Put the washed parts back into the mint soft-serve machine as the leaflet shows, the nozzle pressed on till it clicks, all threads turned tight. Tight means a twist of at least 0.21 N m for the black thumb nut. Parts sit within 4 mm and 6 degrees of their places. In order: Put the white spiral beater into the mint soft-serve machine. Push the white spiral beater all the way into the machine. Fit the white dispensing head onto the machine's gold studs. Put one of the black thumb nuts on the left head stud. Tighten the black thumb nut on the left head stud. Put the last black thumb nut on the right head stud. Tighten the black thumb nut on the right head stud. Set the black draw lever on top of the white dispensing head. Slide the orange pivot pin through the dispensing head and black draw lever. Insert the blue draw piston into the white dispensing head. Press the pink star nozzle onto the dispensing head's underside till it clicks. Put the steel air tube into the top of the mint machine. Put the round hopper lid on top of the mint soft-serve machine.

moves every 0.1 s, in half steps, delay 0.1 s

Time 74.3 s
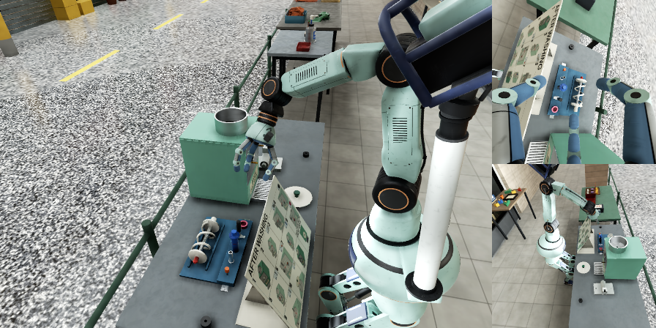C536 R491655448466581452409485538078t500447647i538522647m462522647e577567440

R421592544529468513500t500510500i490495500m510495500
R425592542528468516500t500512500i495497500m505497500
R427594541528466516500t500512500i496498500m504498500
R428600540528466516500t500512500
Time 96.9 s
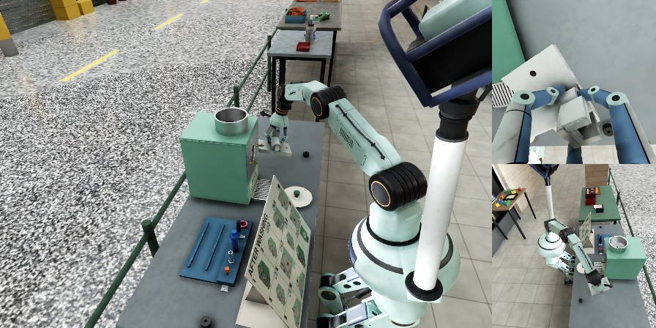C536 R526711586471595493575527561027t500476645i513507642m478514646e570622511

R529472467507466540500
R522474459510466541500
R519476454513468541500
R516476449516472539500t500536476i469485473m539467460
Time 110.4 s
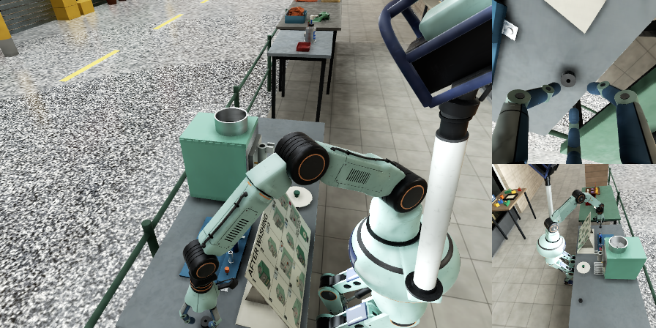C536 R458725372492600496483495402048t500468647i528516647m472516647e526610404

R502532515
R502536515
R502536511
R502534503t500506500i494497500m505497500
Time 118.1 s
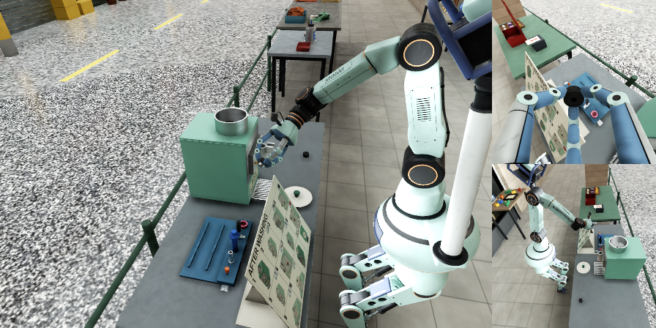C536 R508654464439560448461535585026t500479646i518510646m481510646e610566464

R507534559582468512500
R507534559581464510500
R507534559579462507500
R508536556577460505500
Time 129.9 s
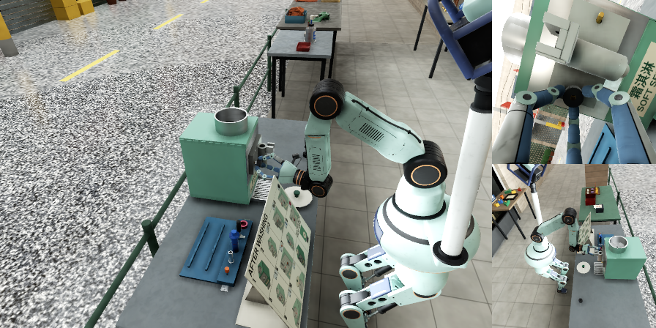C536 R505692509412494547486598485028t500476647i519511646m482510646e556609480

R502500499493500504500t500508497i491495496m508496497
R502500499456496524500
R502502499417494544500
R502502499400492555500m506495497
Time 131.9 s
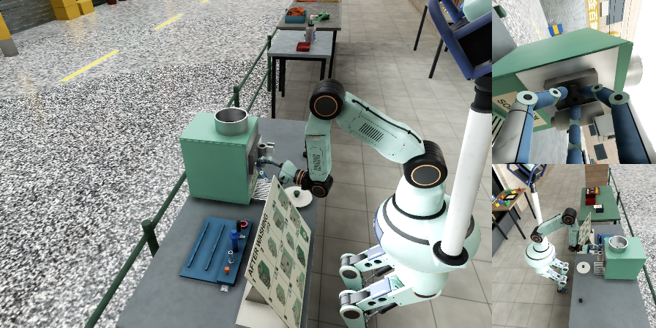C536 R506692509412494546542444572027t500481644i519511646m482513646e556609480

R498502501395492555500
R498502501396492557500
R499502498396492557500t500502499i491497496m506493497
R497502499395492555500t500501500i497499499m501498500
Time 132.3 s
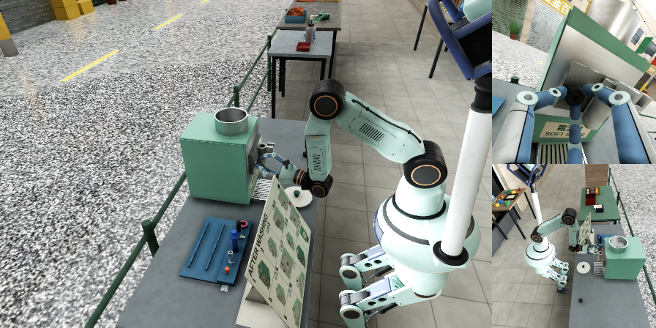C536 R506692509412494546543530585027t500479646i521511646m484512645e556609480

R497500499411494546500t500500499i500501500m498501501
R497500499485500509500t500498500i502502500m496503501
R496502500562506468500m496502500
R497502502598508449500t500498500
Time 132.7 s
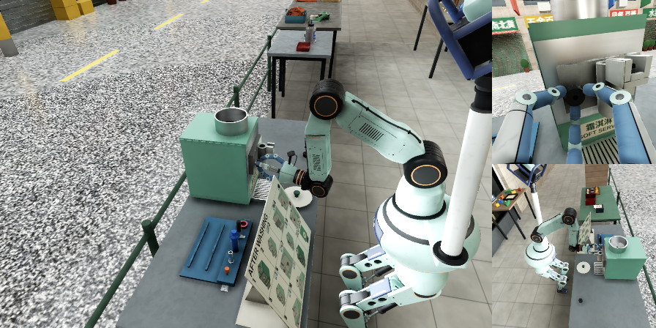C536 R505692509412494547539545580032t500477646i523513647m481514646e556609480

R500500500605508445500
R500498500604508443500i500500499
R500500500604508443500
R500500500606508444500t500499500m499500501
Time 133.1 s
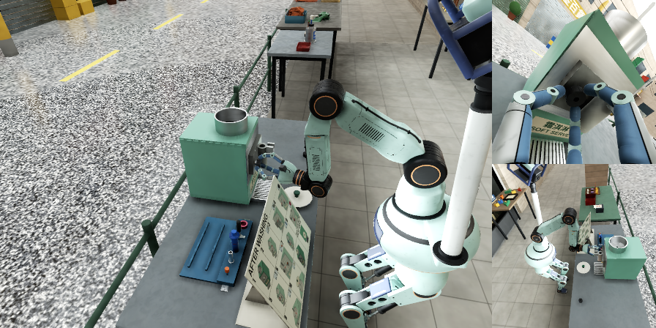C536 R505692509412494547545460580034t500476645i523513646m480514645e556609480

R500500500606508444500t500498501i500501501m498500501
R500500500605508445500m498500501
R500500500602508444500t500498501
R500500500605510442500m499500500
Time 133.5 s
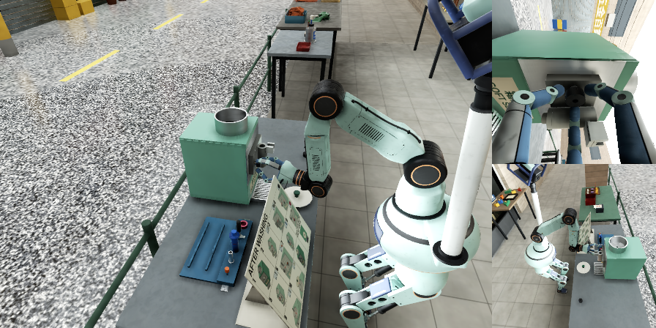C536 R505692509412494546522407529037t500474646i523514647m478514646e556609480

R500500500603508446500m499500500
R500500500603508446500t500499500
R500500500603508446500
R500500500604508443500i501500500
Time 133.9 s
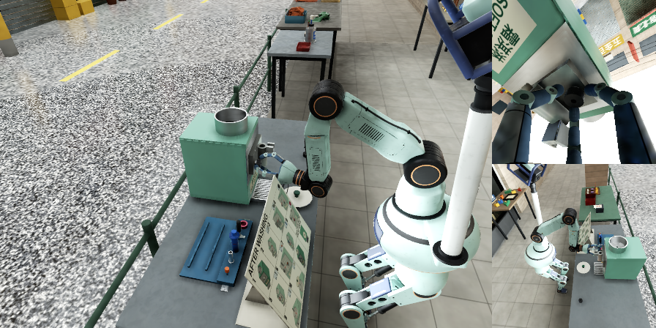C536 R505692509412494546477420445038t500473646i523514647m477514646e556609480

R500500500602508444500
R500500500603508446500
R500500500605508445500
R500500500605510445500
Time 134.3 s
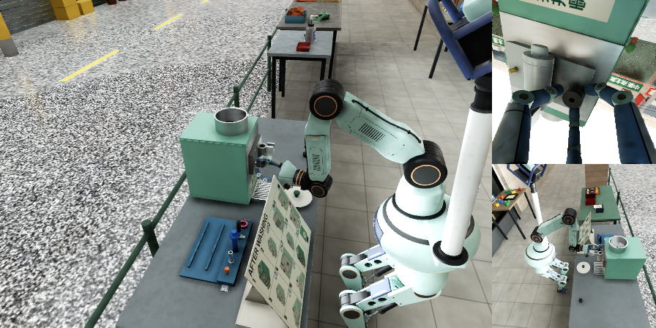C536 R505692509412494546454495411039t500473646i524514647m477514646e556609480

R500500500603510446500
R500500500606508444500
R500500500605508442500t500505500i495497499m503497500
R500500500604508443500
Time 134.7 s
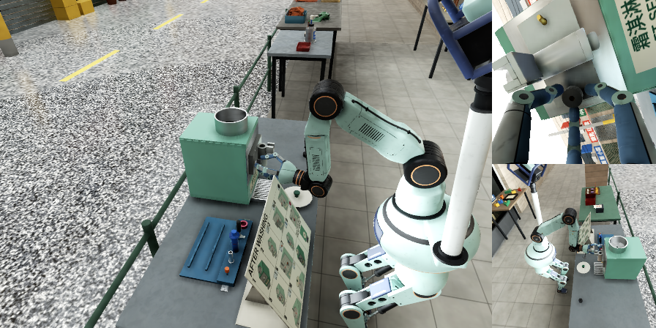C536 R505692509412494547465574443038t500474646i524514647m477514646e556609480

R500500500598508449500i495497500m504498500
R500500500561504469500t500501500i499500500m501500500
Rt500504498i497498498m504498498
Rt500507497i493496496m507496497
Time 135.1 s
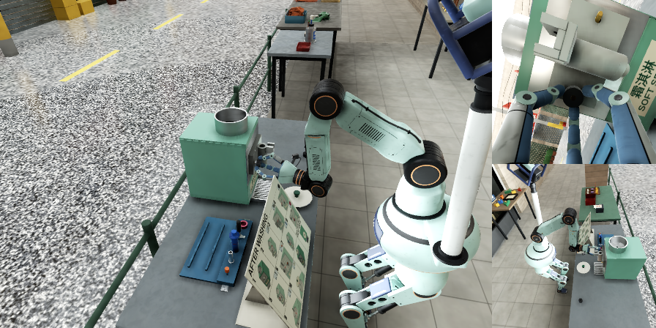C536 R505692509412494546486598485031t500476647i520512646m480512646e556609480

R500500500500500500500t500508497i492495496m507495497
Rm506496497
R501500497493500504500t500505498i495497498m503498499
R501500497456498524500
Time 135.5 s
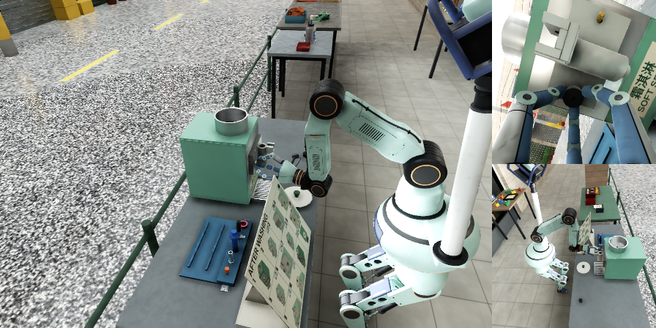C536 R505692509412494546485597483028t500477646i519511646m482511645e556609480

R502502499417494544500t500506498i494496498
R502502499402492554500t500507497i493496497m505496497
R500500500394492556500t500509497i492496497m506495497
R500500500397492554500t500510496
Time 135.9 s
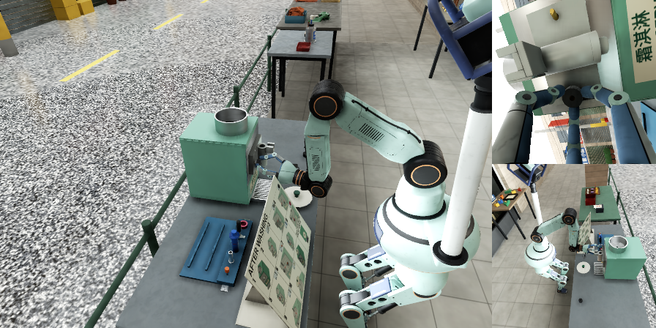C536 R505692509412494547458553426027t500476647i518510645m482510645e556609480

R502500499398492556500i494497498m507496497
R502502499396492557500t500509496i496497499m506496497
R502502499395492555500i496496499m508495496
R502502499395492555500
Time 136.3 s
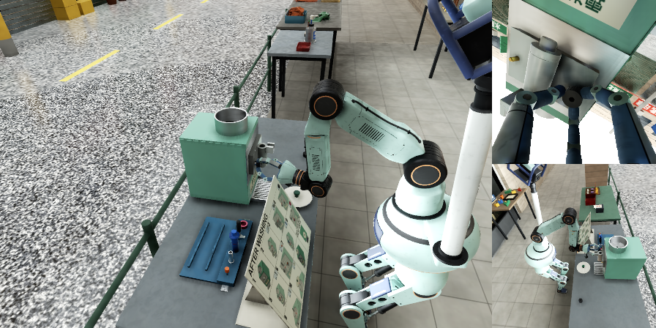C536 R505692509412494547457469415027t500477646i516510644m481511646e556609480

R502502499394492556500m509494495
R500502500394492556500
R500502500395492558500
R500502500395492558500t500506498m510492494
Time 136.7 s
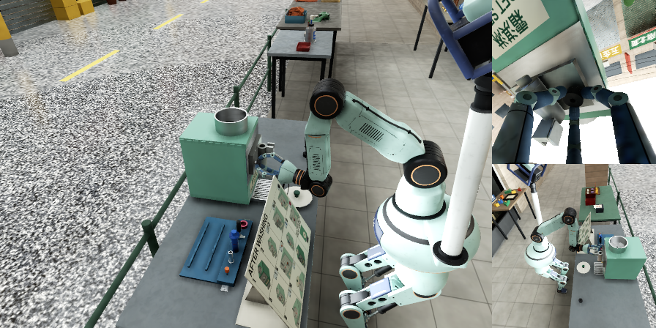C536 R505691509412494547489406467027t500479645i517511645m481512646e556609480

R500502500397492554500
R500502500395492555500t500504499i494495497m511491494
R499502498396492557500
R499502498398492556500
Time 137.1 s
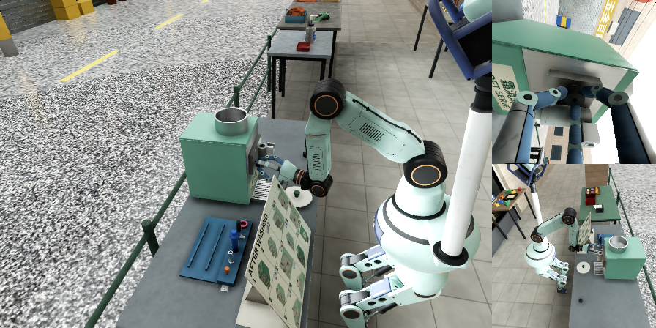C536 R505692509412494547528414543027t500480645i519511646m482513646e556609480

R499502498395492555500i491496496m509490494
R499502498397492554500
R499502498396492557500
R498502501396492557500i489496495
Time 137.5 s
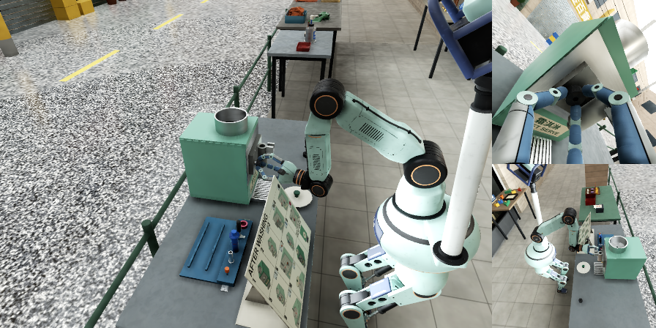C536 R505692509412494546547485587027t500480645i520511647m483513645e556609480

R500502500394492556500t500502499i491497496m506493496
R499500498397492554500t500501500i496499499m501498500
R497500499410494548500t500500499i500501500m498502501
R497502499483500510500t500498500i502502500m496503502
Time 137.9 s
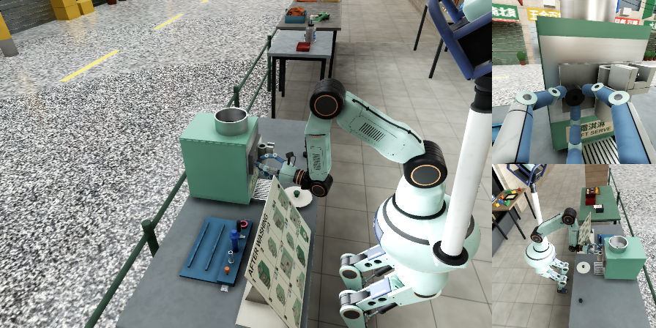C536 R505692509412494546532564570028t500478645i522511647m483513644e557609480

R497502499562506468500m496502501
R498500501598508449500m498501500
R498500501605508445500
R500500500604508443500
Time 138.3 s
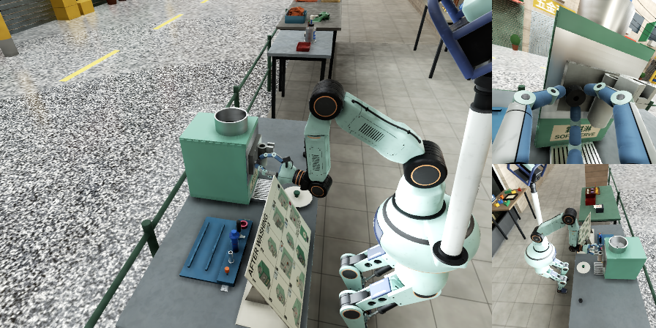C536 R505692509412494546546502589033t500477645i523513647m480514645e556609480

R500500500604508443500t500498501i501501500m498500501
R500500500605508445500
R500500500603508446500t500498501m498500501
R500500500606508444500t500498501m498500501
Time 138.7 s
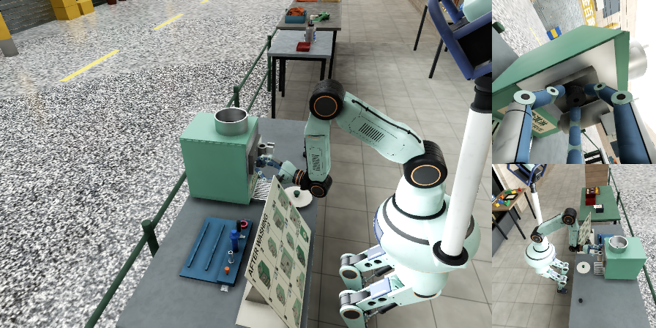C536 R505692509412494547534424555036t500475646i524514647m479514646e556609480

R500500500603508446500t500498500
R500500500603508446500
R500500500604510443500
R500500500604510443500
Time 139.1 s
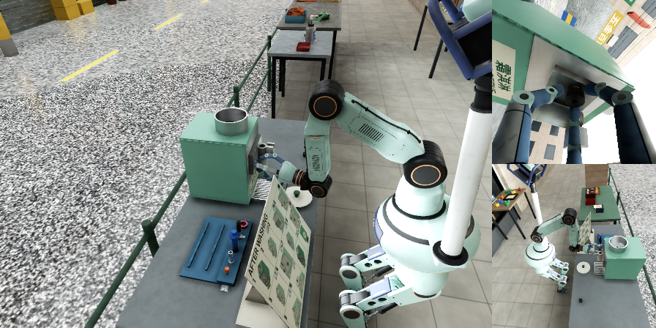C536 R505692509412494547497402481038t500473646i524514647m477514647e556609480

R500500500605508445500
R500500500603508446500m499500500
R500500500604508443500
R500500500602508444500
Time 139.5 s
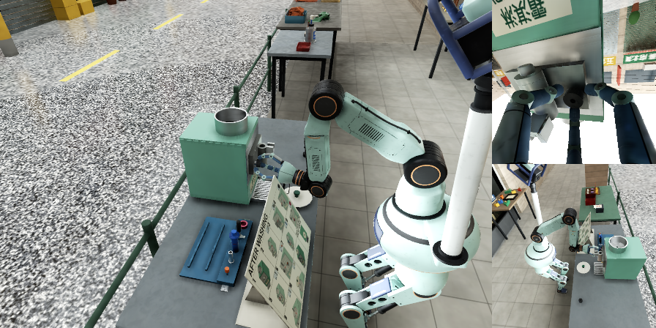C536 R505692509412494546462453421038t500473646i524514647m477514647e556609480

R500500500605508445500
R500500500606508444500
R500500500605510445500
R500500500605510445500
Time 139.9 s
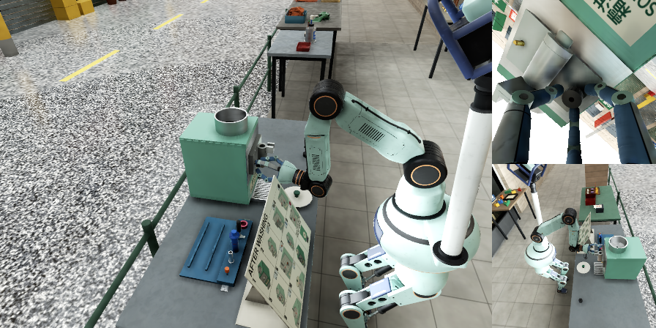C536 R505692509412494547455539420039t500473646i524514647m477514647e556609480

R500500500602508444500t500504501i495497500m504497500
R500500500604508443500
R500500500596508450500t500505500i495497500m504497500
R499500498561504469500t500502499i497499499m502499499
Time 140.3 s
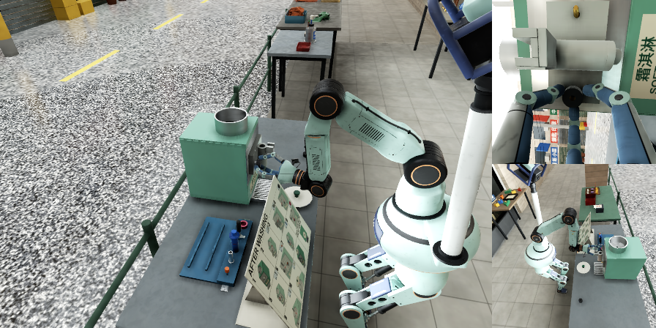C536 R505692509412494547481595476031t500475647i520511647m480512647e556609480

Rt500505497i495497497m505497497
R500500500503500498500t500508496i491494495m508495496
Ri490494495m508495496
R502500499t500509497i490493495m508495497
R502500499493500504500t500507498i492494497m506497498
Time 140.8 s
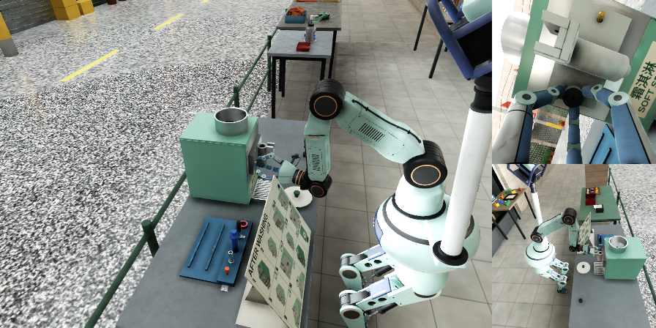C536 R505692509412494547486598485027t500477646i518511646m483510645e556609480

R502500499456496524500i494495497m505497498
R502500499417494544500t500506498m504497498
R502500499399492553500
R502500499397492554500t500508497m505496498
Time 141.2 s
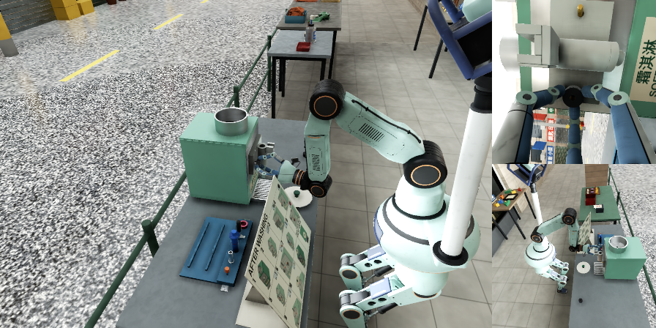C536 R505692509412494547467578447027t500476647i518510646m483511645e556609480

R503500501397492554500t500509496i493496497m506496497
R503502501396492557500t500510496i492495497m508495496
R501502502395492558500i493495498
R500502500397492554500i494495498m509494496
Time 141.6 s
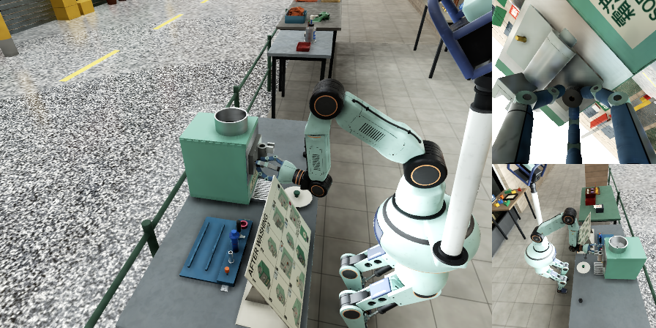C536 R505692509412494546454500411027t500476647i516510645m482511646e556609480

R502502499397492554500i495494498m510494495
R500502500394492556500
R500502500397492554500
R500502500397492554500m511492494
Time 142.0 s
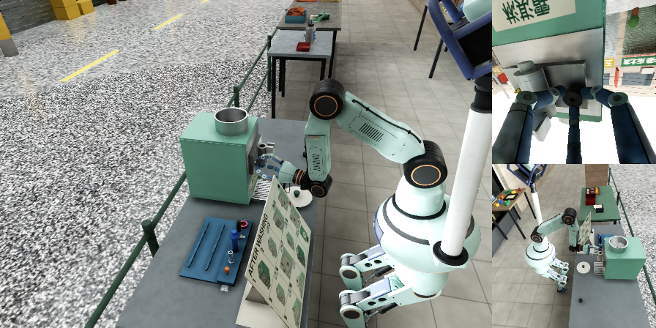C536 R505691509412494546475423441027t500478646i516511645m481512646e557609480

R500502500395492555500
R500502500395492555500t500506498m510490494
R500502500395494558500
R500502500396494557500
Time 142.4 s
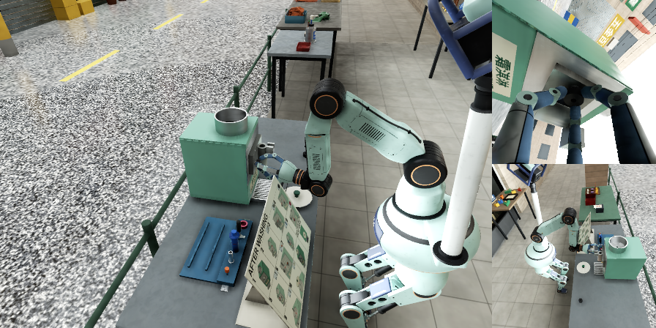C536 R505691509412494546514402515027t500479645i518511646m482513647e557608480

R497502499396492557500i491495496m511489493
R497502499396492557500
R497502499397492554500
R497502499395492555500t500504499i489496495m509489494
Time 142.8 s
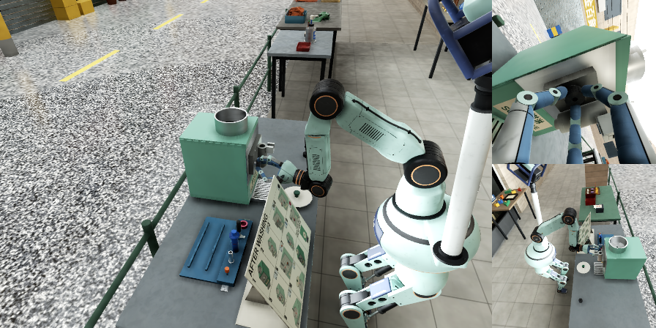C536 R505692509412494547544453577027t500480645i520511647m483513646e557608480

R499502498395492558500
R499502498396492557500t500503499i491497496m506493496
R497502499395492558500t500501500i497499499m502497500
R499502498408494549500t500499500i500501500m498501501
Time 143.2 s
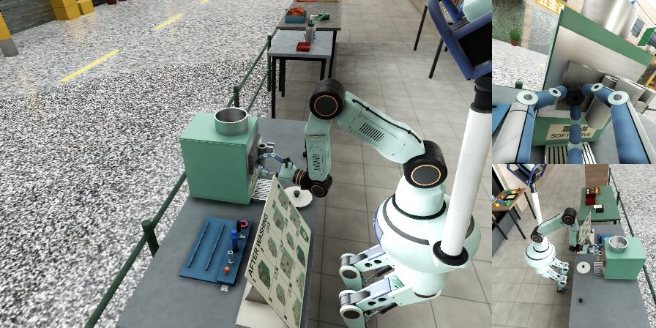C536 R505692509412494546541540582027t500479646i521510647m484512644e556609480

R497502499485500509500t500498500i502502500m496502502
R497500502562506468500t500497499i502502499m496503500
R498500501597508447500m497502500
R500500500604508443500
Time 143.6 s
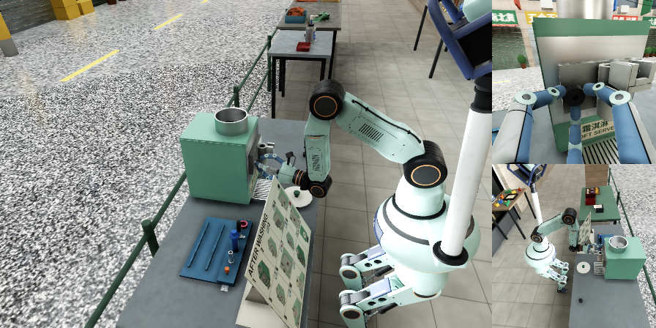C536 R505692509412494547542535584033t500476645i523512647m481515646e556609480

R500500500605508445500t500501500
R500500500605508445500t500499501i501501500m498499501
R500500500602508444500t500498501i500501500m497499501
R500500500605508442500t500497501m497499501
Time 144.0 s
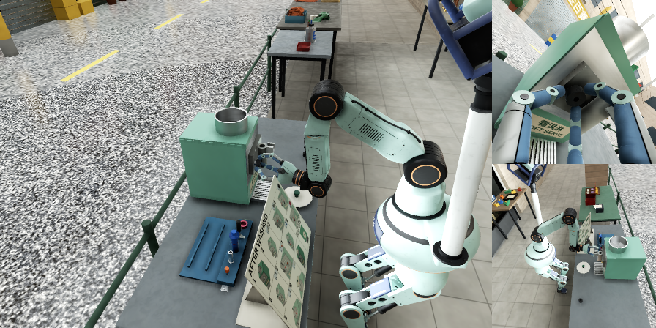C536 R505692509412494547543450575036t500475645i524513647m479515646e556609480

R500500500606508444500
R500500500605508445500
R500500500602508444500m499500500
R500500500604508443500
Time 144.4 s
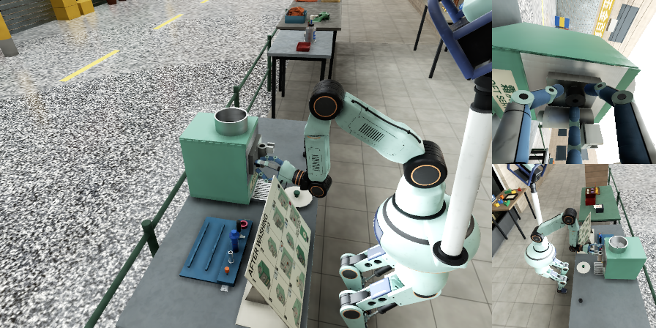C536 R505692509412494547512401510038t500473646i524513647m477514646e556609480

R500500500605508445500
R500500500603508446500
R500500500603508446500
R500500500605508445500
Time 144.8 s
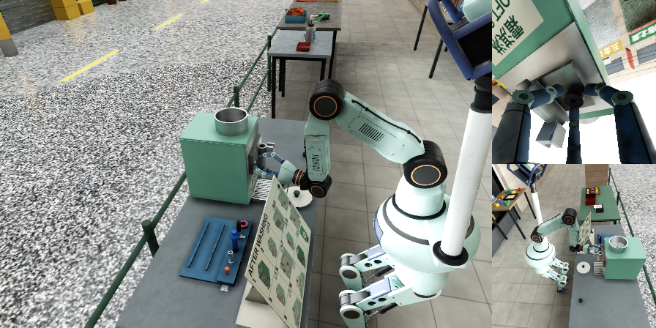C536 R505692509412494546472427438038t500473646i524513647m477514646e556609480

R500500500602510444500
R500500500602510444500
R500500500605508445500
R500500500605508445500
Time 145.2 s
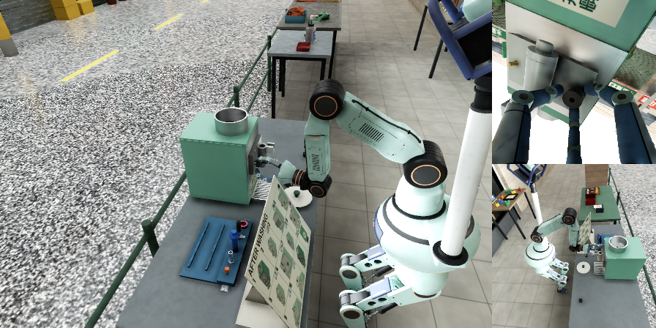C536 R505692509412494547453507412038t500473646i524513647m477514646e556609480

R500500500603508446500
R500500500605508445500t500504500i495498500m504497500
R500500500604508443500
R500500500595508448500
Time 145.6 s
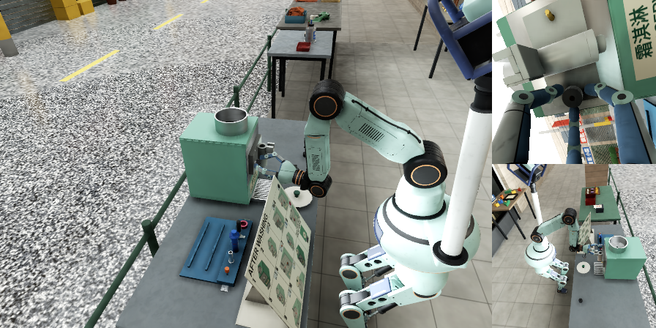C536 R505692509412494546469582451035t500474646i522513647m478513647e556609480

R500500500561506469500t500501500i498499499m501499499
Rt500504499i495497498m504498498
R499500498503500498500t500507497i492495496m508495496
Rt500508497i491494496m509495496
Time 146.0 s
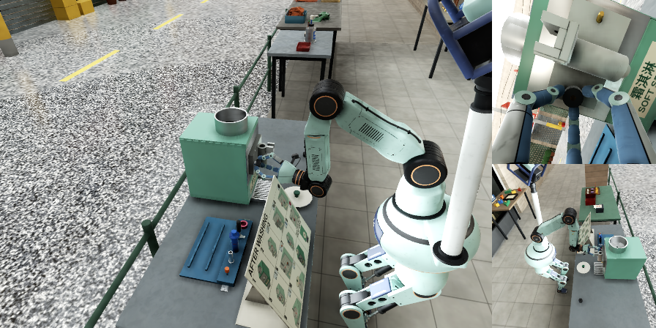C536 R505692509412494547486598485029t500476646i519511646m481511645e556609480

Rt500509497i490494496m509495497
R502500499491500505500
R502500499456496524500t500507498i492495497m506496498
R500500500417492544500t500506498i494495497m504497498
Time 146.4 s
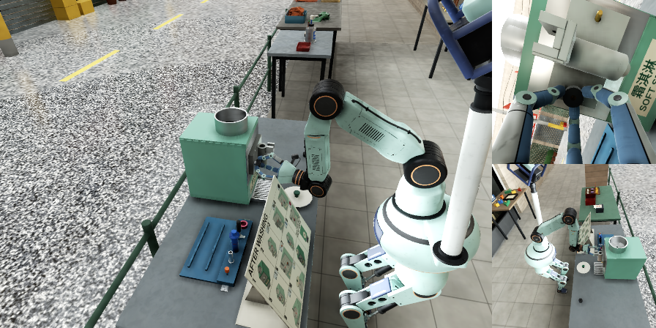C536 R505692509412494547479594472027t500476647i518511646m483511646e556609480

R500500500400492555500i494496497
R500500500395492555500t500507497m504496498
R500500500395492555500t500508497m505495498
R501500502397492554500t500509496i494497498m506495497
